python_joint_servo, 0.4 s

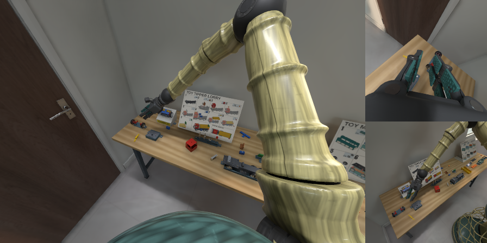R joints 131 13 24 101 60 -20 51, 829 40 193, 31 69 -65, 94 -31 13, 27. Torso joints 617. Base. Head -16 40. Camera 132 -24 675, 74 -21 -64, -27 -96 0
arm.servo_j([2.294, 0.223, 0.420, 1.761, 1.055, -0.347, 0.896])
arm.gripper.move(0.027)
torso.move(0.617)
base.move(0.000, 0.000, 0.000)
head.move(-0.278, 0.698)

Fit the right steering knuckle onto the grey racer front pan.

arm.servo_j([2.148, 0.351, 0.736, 1.816, 1.143, 0.243, 1.080])
arm.gripper.move(0.028)
head.move(-0.277, 0.697)
